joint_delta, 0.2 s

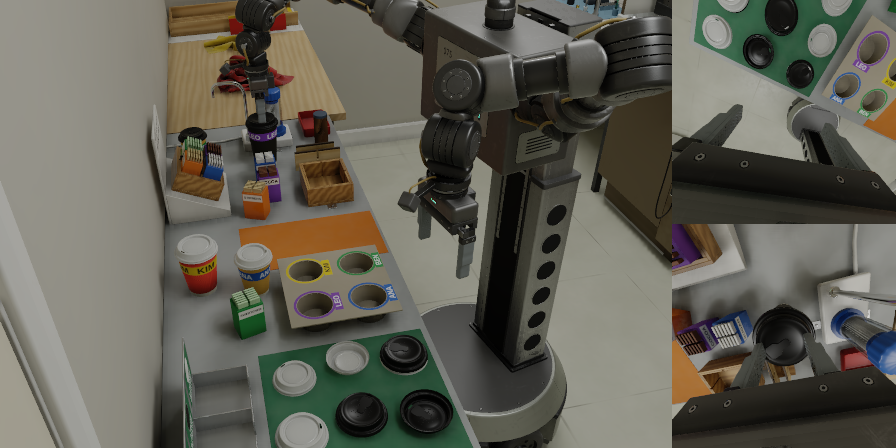R joints 124 61 -130 104 -77 12 -38, 463 -485 165, 0 -1 -100, -22 -97 0, 54. L joints -29 132 33 117 -69 29 145, 433 416 282, 0 0 -100, 0 -100 0, 110. Torso joints 713. Base. Camera 940 1158 955, -32 -76 -57, -91 41 -3

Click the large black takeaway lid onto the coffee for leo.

R503501502500495506498499 L501500500500499501499500 B500500500
